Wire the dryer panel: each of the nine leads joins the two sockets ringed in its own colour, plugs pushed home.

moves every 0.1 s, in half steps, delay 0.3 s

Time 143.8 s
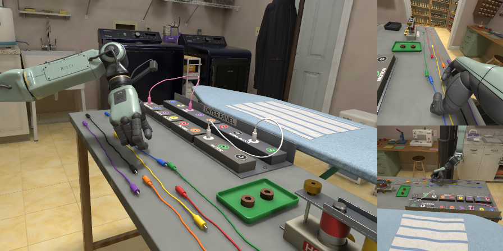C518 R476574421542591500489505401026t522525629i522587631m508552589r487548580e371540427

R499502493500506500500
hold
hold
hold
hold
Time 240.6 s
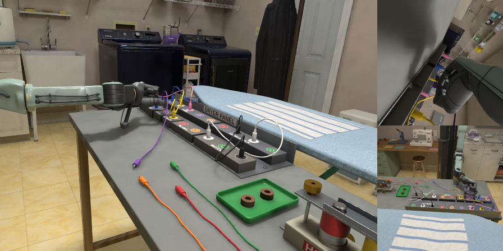C518 R481565514588519544456500590000t523540629i526565631m508554576r487552567e367540427

R508500504497500525500t502510496i501491494
R504504502498500520500t502509496i501492495
R501508502499500511500
R500512500
R500514500
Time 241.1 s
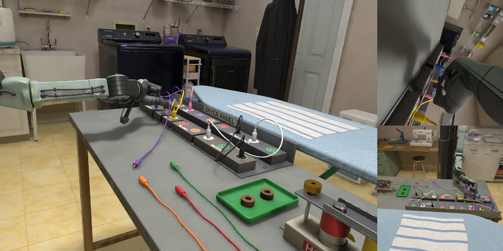C518 R482566515584533543456495590000t523540629i525564631m508554576r487552567e370540428

R500514500
R500512500i501491495
Rt503511496i501489494
Rt504513495i503488493
Rt504515494i503486492
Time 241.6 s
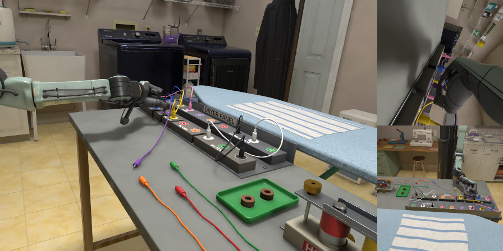C518 R482568515583536543456494590000t522540628i525565631m508554576r487552567e371539429

Rt504517492i503484490
R498502501t505518491i504483489
R498494501
R501488502
R498484501502500499500t503516492i503485490
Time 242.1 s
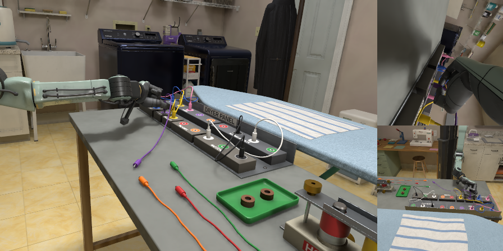C518 R482568515583536543456494590000t522540628i525565631m508554576r487552567e371539429

R494486499503500488500t502512495i502489493m500500499r500500499
R492494496504502479500t502508497i502492496
R495500496505502481500t502509496i502491495
R498502497502500486500t502508497i502492496
R499504498499500493500i501492495m500500501r500500501
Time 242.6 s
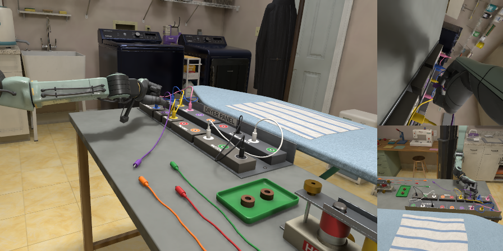C518 R481565515585531543456495590000t523540628i525565631m508554575r487552567e370540429

hold
hold
hold
hold
R502498503493500508500
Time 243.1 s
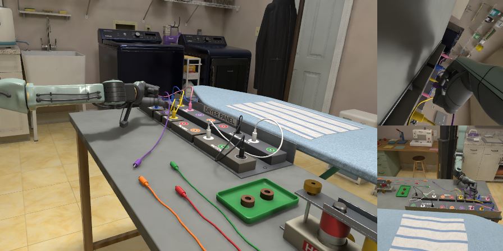C518 R481565515587523543456498590000t524540629i525565631m508554576r487552567e367540427

R505500504486498518500
R507500502485498519500t502509496i502491494
R507504499487500515500i502492495
R506506501
R500512500497500502500t501508497
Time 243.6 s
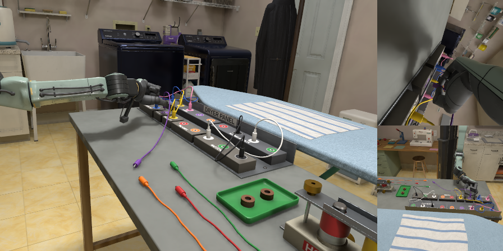C518 R481566515585533542456500590000t524540629i525565631m508554576r487552567e369540428

R498514501
R500514500
R500512500
Rt503510496i501490494
Rt503512495i501488493
